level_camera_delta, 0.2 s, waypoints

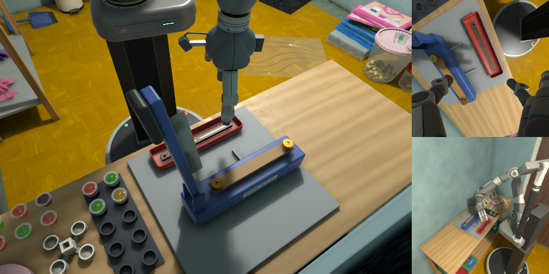R 43 458 477, -4 100 -1, -5 1 100, 120, tips 0 -73 176, 30 125 157, 0 71 178, -30 123 159. Base. Camera 686, 0 80 60, 100 0 0

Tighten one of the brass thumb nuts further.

R499495511501502496499t500500500i500500500m500499500r500503497 B500500500
